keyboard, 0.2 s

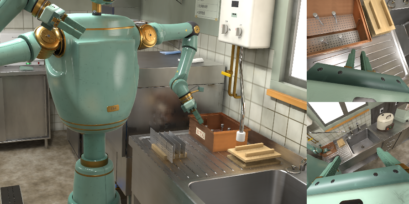R -231 138 1322, 86 51 6, 5 4 -100, 110. L 258 617 1926, 56 82 -12, -11 -7 -99, 17. Base. Camera 1656, 1 26 96, 100 -4 0

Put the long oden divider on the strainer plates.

L> a21 r2 s18 k1 e8 l2
